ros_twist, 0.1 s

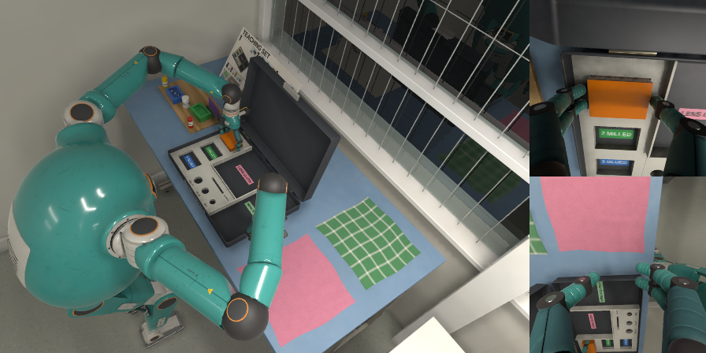R 385 -319 176, 1 0 -100, -100 0 -1, 50, tips 0 -34 145, 12 33 147, -12 33 147. L 554 162 35, 1 1 -100, -1 -100 -1, 89, tips 0 54 146, 12 -52 147, -12 -52 147. Base. Camera 42 -706 1129, 38 47 -80, 83 -55 7

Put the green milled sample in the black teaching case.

right_twist: {linear: {x: 0.000, y: 0.000, z: 0.000}, angular: {x: 0.00, y: 0.00, z: 0.00}}
right_gripper: {position: 0.050}
right_thumb: {thumb_x: 0.000, thumb_y: 0.000, thumb_z: 0.000}
right_index: {index_x: 0.000, index_y: 0.000, index_z: 0.000}
right_middle: {middle_x: 0.000, middle_y: 0.000, middle_z: 0.000}
left_twist: {linear: {x: -0.001, y: -0.002, z: 0.059}, angular: {x: 0.00, y: 0.00, z: 0.00}}
left_gripper: {position: 0.090}
left_thumb: {thumb_x: 0.000, thumb_y: 0.000, thumb_z: 0.000}
left_index: {index_x: 0.000, index_y: 0.000, index_z: 0.000}
left_middle: {middle_x: 0.000, middle_y: 0.000, middle_z: 0.000}
cmd_vel: {linear: {x: 0.000, y: 0.000}, angular: {z: 0.00}}
